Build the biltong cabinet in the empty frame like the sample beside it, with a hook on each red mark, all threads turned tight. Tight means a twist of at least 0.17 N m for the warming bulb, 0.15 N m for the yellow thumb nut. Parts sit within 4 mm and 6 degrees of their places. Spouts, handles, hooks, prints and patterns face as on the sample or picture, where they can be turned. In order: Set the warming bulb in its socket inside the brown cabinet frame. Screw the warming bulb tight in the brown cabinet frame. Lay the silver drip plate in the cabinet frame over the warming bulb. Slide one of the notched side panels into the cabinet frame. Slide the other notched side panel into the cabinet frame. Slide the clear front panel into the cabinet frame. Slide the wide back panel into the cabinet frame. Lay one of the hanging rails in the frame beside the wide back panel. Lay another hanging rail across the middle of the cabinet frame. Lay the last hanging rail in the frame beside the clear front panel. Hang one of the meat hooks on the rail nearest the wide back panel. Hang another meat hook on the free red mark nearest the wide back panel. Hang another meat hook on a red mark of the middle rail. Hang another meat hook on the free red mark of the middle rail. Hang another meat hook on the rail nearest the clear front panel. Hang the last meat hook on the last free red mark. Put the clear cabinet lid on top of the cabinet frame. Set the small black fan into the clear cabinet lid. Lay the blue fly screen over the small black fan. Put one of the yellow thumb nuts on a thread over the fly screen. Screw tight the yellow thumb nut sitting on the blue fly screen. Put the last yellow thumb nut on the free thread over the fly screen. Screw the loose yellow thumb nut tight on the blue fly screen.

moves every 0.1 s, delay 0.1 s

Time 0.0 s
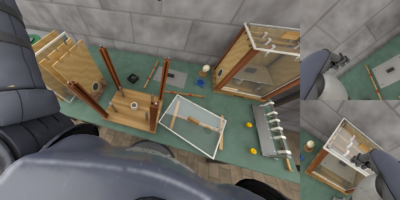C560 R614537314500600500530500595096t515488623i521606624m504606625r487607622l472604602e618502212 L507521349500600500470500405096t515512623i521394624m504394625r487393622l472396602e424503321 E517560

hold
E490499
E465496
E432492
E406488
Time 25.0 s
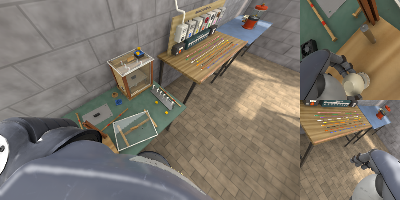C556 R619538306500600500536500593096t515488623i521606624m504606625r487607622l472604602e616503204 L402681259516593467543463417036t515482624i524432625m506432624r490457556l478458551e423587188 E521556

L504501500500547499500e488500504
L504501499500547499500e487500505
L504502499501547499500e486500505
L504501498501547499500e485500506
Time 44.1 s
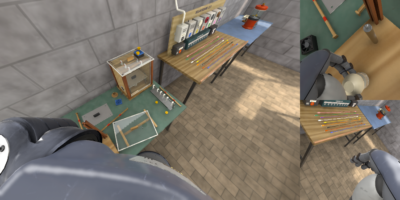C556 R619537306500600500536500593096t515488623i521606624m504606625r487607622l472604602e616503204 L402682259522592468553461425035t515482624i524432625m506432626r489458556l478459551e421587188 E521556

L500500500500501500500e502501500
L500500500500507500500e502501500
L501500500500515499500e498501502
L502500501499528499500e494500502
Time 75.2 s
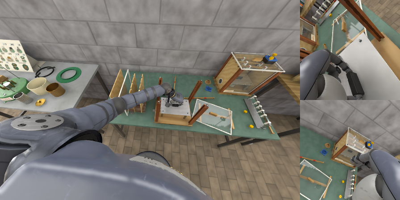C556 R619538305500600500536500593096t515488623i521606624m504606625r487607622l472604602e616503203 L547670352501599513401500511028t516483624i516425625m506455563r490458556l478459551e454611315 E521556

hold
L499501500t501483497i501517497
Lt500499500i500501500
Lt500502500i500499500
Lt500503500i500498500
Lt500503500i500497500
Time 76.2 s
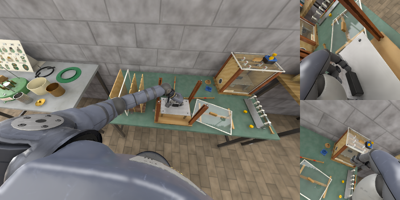C556 R619538306500600500536500593096t515488623i521606624m504606625r487607622l472604602e616503203 L547670352501599513401500511041t516491625i516415626m506456568r490460559l479461553e454611315 E521556

Lt499499500m500500505r500500503
L500496500r500500502l500500502
L500490500r500500502
L500483501r500500502l500500502
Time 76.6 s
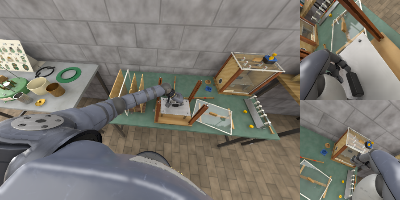C556 R619538306500600500536500593096t515488623i521606624m504606625r487607622l472604602e616503203 L547669352501599513401500511040t515491625i515416626m506457573r490460563l479461557e454611315 E521556

L500478500m500500501r500500502
L499478500r500500502l501500502
L500483500
L500490500l500500501
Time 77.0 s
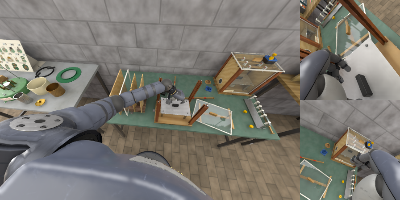C556 R619538306500600500536500593096t515488623i521606624m504606625r487607622l472604602e616503203 L547660352501599513401500511040t515491625i515416626m506457574r490460565l479461559e452609317 E521556

hold
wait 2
Li500499500
Lt500505500i501494500m499499511r500501505l501500501
Lt500513500i503487500m499490531r499498527l501502514
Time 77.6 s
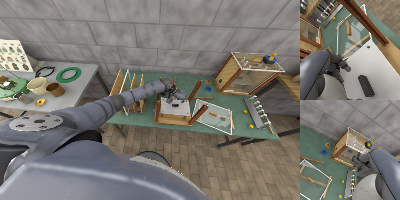C556 R619538306500600500536500593096t515488623i521606624m504606625r487607622l472604602e616503203 L547659352501599513401500511040t515491625i515416626m506457574r490460566l478461560e452608317 E521556

Lt500518499i505482499m498462547r496472551l499490538
Lt500516498i505488499m499441537r497440549l493458546
Li502493499m499448518r499442527l492438529
Li501496499m500474502r501460504l495449506
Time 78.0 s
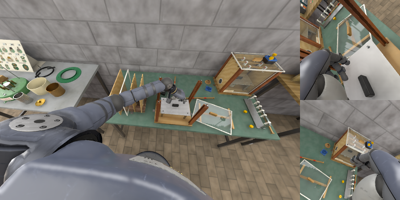C556 R619538306500600500536500593096t515488623i521606624m504606625r487607622l472604602e616503203 L547659352501599513401500511083t515508624i520398625m505423623r487435618l477451599e452608317 E521556

Lt500502500m500490500r501483498l499472493
Ll500489495
hold
Lt500499500i500501500m500500499l499500500
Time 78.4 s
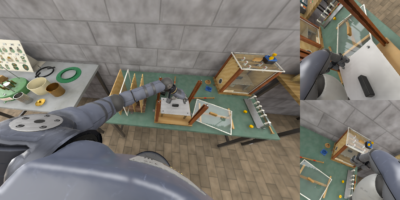C556 R619538306500600500536500593096t515488623i521606624m504606625r487607622l472604602e616503203 L547659352501599513401500511096t515513623i521394624m504394626r488394622l472398604e452608317 E521556

L495497501t500491501i500509501m500509499r500509500l500508504
L489492503t500484501i500513501m500512499r500512500
L480484504499501501500t500484501i500514501m500513500r500511500l501506503
L473477505t500487500i500513500m500513500r500511500l501506503
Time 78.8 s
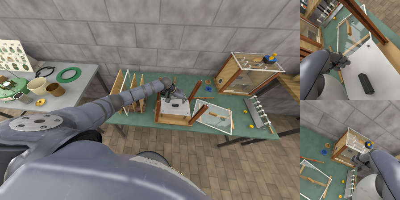C556 R619538306500600500536500593096t515488623i521606624m504606625r487607622l472604602e616503203 L545657353501599513401500511087t515504624i521403625m504401625r488402622l472403606e449608318 E521556

L467471506499501502500t500487500i500512500m500513501r500511500l501508503
L463467506498501503500t500487500i500511500m500512500r500511500l500510502
L461463508497501503500t500488500i500512500m500512500r500511500l500513501
L461462509497501503500t500490500i500512500m500512500r500512500l500511500
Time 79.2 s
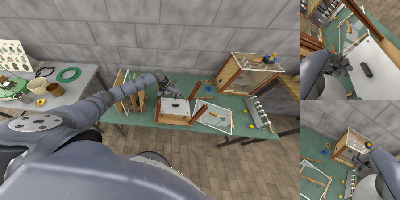C556 R619538306500600500536500593096t515488623i521606624m504606625r487607622l472604602e616503203 L531645355499599511401497512054t515487624i521419625m504417625r488415622l473412609e438604321 E521556

L462462511497502504500t500491500i500512500m500512500r500512500l500510500
L461464513497502504500t500493500i500505500m500505500r500511500l500510500
L459468515497502504500t500498500i500504500m500505500r500506500l500504500
L456473516497501504500i500501500m499500500r500503500l500504500
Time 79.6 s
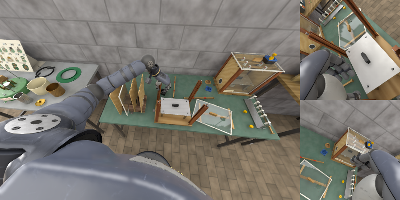C556 R619538306500600500536500593096t515488623i521606624m504606625r487607622l472604602e616503203 L514629360494600507401493515029t515475624i521432626m504431625r488430622l472426610e427596325 E521556

L454478517497501504500t501493498i500506499m500503499l500502500
L453482517497501503500t500498500i500501500m500501500
L457487516498501503500t501492499i500504499m500503500
L463493514t500503501i500498501m500499501
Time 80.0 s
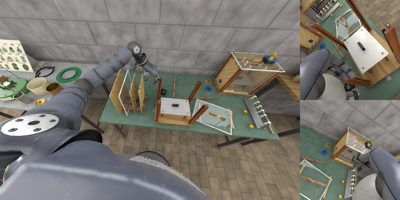C556 R619538306500600500536500593096t515488623i521606624m504606625r487607622l472604602e616503203 L495619367489599504402489517021t515471623i521436625m504433625r488433622l472430610e417589326 E521556

L474500509499501502500t500502500i500498500m500500501
L485507505t499504501m500499500
L493508503
Lm500500499
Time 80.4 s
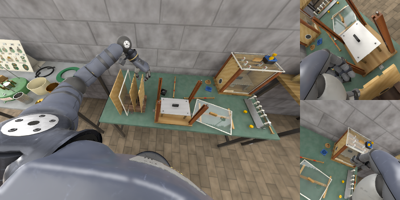C556 R619538306500600500536500593096t515488623i521606624m504606625r487607622l472604602e616503203 L483619371487599502403486518024t515472624i521434625m504433626r488433622l472431610e412586325 E521556

L500501500
hold
hold
L500505500
L500513500
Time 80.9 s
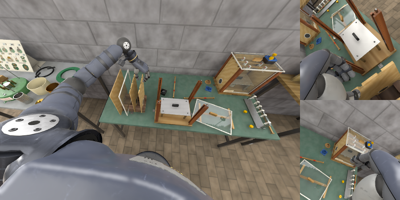C556 R619538306500600500536500593096t515488623i521606624m504606625r487607622l472604602e616503203 L482620371486599502403486518025t515473625i521434625m504433625r488433622l472431610e411587325 E521556

L501523500
L501530500
L500533499
L500532499500499500500
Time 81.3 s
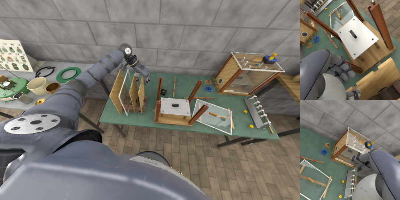C556 R619538306500600500536500593096t515488623i521606624m504606625r487607622l472604602e616503203 L482629371486599502403486518025t515473625i521434625m504433625r488433622l472431610e412590323 E521556

L500526500
L500519500
L500514500
L500512500
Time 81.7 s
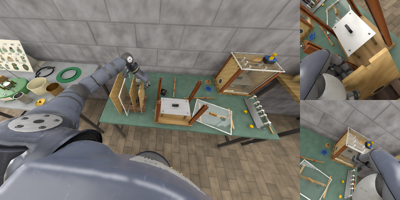C556 R619538306500600500536500593096t515488623i521606624m504606625r487607622l472604602e616503203 L482640371486599502402486517025t515473625i521434625m504433625r488433622l472431610e413594321 E521556

L500507500
hold
hold
Lt500498499i500501500m500501500r499498500l500497500
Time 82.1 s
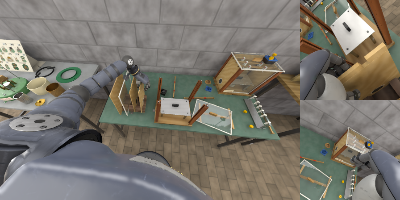C556 R619538306500600500536500593096t515488623i521606624m504606625r487607622l472604602e616503203 L482644371486599502402486517025t515473625i521434625m504433625r488433622l472431610e413595320 E521556

L500500500t501486499i501512498m500513497r500493500l500493500
hold
Li500512498m500513497
Lt501495500i499511497m500509497
Lt501492499i499512496m501511496
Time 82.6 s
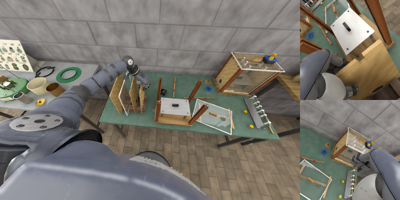C556 R619538306500600500536500593096t515488623i521606624m504606625r487607622l472604602e616503203 L482644371486599502402486517003t516463624i522444624m504445622r488426622l472424610e413595320 E521556

Lt501487497i499514495m501513494
Lt501480494i499514494m501513493
Lt501476491i498516491m500513491
Lt500474490m499512490
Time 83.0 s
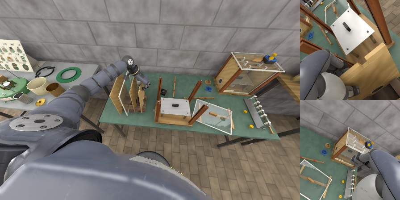C556 R619538306500600500536500593096t515488623i521606624m504606625r487607622l472604602e616503203 L482644371486599502402486517000t516467626i523451623m506452621r488426622l472424610e413595320 E521556

Lt499472490m501511491
hold
hold
L499492500
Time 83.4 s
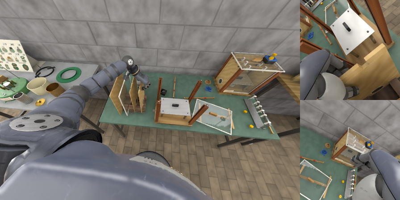C556 R619538306500600500536500593096t515488623i521606624m504606625r487607622l472604602e616503203 L482644371486599502402486517000t514467626i521452622m504453620r488426622l472424610e413595320 E521556

L499482500e495491504
L500473500
L500468499
L501465499
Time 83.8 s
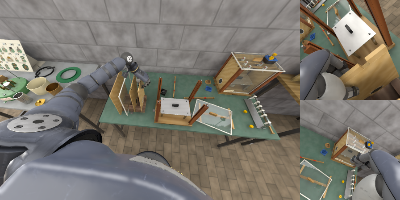C556 R619537305500600500536500593096t515488623i521606624m504606625r487607622l472604602e616503203 L482637371486599502402486517000t514467626i521452622m503453620r488426622l472424610e412592322 E521556

L501463499
L505458496
L510453493
L513451490
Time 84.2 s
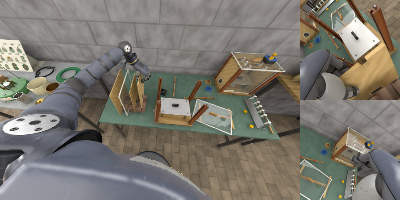C556 R619537305500600500536500593096t515488623i521606624m504606625r487607622l472604602e616503203 L483621370487599502402486517000t514467626i521452622m503453619r488426622l472424610e411587324 E521556

L514450489
L513449489
L512449489
L513450489
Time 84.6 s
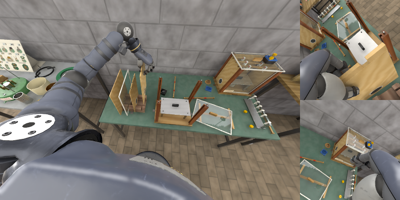C556 R619537306500600500536500593096t515488623i521606624m504606625r487607622l472604602e616503203 L489600366486599502402486517000t514467626i521452622m503453619r488426622l472424610e415580330 E521556

L516451489
L523454488e523474515
L528457488e521468514
L531462489e525468513
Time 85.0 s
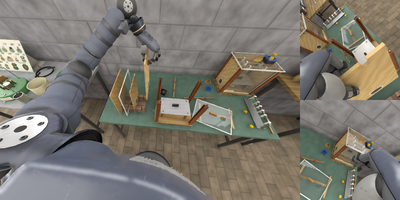C556 R619537306500600500536500593096t515488623i521606624m504606625r487607622l472604602e616503203 L496579361486599502402486517000t514467626i521452622m503453619r488426622l472424610e423571335 E521556

L532466490
L529474491
L523483493
L516494495
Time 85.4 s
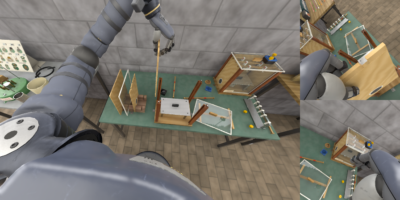C556 R619538306500600500536500593096t515488623i521606624m504606625r487607622l472604602e616503203 L509565357486599502402486517000t514467626i521452622m503453619r488426622l472424610e434560340 E521556

L510502496
L504504498
hold
hold
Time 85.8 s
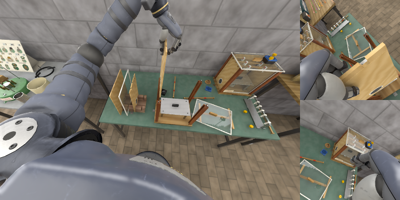C556 R619538306500600500536500593096t515488623i521606624m504606625r487607622l472604602e616503203 L514564355486599502402486517000t514467626i521452622m503453619r488426622l472424610e439559340 E521556

hold
L501504499499502500500
L501509499497503501500
L501512500
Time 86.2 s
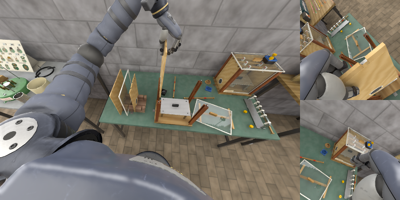C556 R619538306500600500536500593096t515488623i521606624m504606625r487607622l472604602e616503203 L514565355487599502403486518000t514467626i521452622m503453619r488426622l472424610e439560340 E521556

L500511500499501500500
hold
L499501499
hold
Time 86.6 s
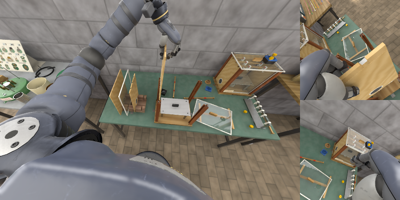C556 R619538305500600500536500593096t515488623i521606624m504606625r487607622l472604602e616503203 L515569355486599500403486521000t514467626i521452622m503453619r488426622l472424610e438563340 E521556

hold
hold
L501500500
L501501500
L500502500
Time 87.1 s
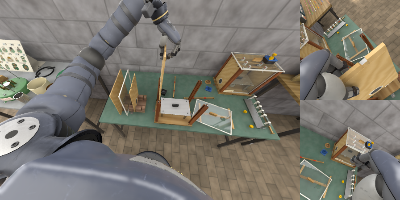C556 R619538305500600500536500593096t515488623i521606624m504606625r487607622l472604602e616503203 L515569355486599500403486521000t514467626i521452622m503453619r488426622l472424610e438563340 E521556

hold
L500502500
L500502500
L500503500
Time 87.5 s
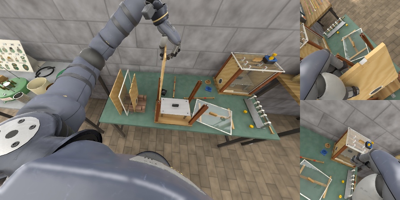C556 R619538306500600500536500593096t515488623i521606624m504606625r487607622l472604602e616503203 L515570355486599500403486521000t514467626i521452622m503453619r488426622l472424610e438563340 E521556

L500503499
L499503499
L499503500
L500504500
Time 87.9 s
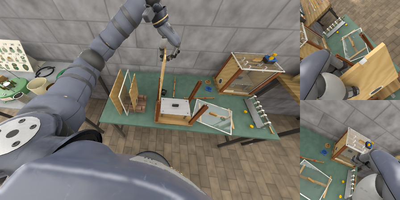C556 R619538305500600500536500593096t515488623i521606624m504606625r487607622l472604602e616503203 L515572355486599500403486521000t514467626i521452622m503453619r488426622l472424610e438564340 E521556

L500504499
L500504499
L500504500
hold
